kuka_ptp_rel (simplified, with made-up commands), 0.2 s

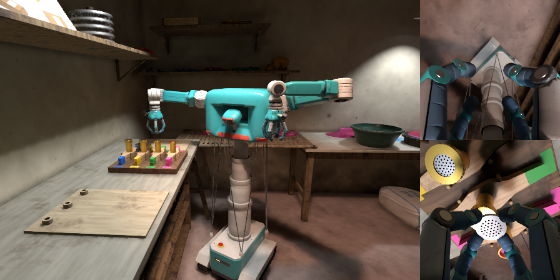R joints 61 84 -50 118 -83 93 94, 392 -365 195, 1 0 -100, -70 71 0, 29, tips 0 -21 122, 22 0 122, 0 22 122, -20 0 122. L joints 78 90 -62 128 -73 91 55, 343 332 238, -1 0 -100, 100 -4 -1, 45, tips 0 29 124, 30 0 123, 0 -29 123, -30 0 123. Torso joints 474. Base. Camera 1373 678 499, -80 -54 -25, -56 83 -1

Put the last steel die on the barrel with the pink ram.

R: PTP_REL {A1 2.00, A2 -4.52, A3 -0.56, A4 4.67, A5 -0.72, A6 1.25, A7 8.91}
R: GRIP(14.0)
L: PTP_REL {A1 -0.01, A2 -0.13, A3 -0.05, A4 -0.17, A5 -0.05, A6 0.03, A7 -0.06}
L: GRIP(45.0)
SET_base({forward 0.4, left 0.0, turn_left 0.00})
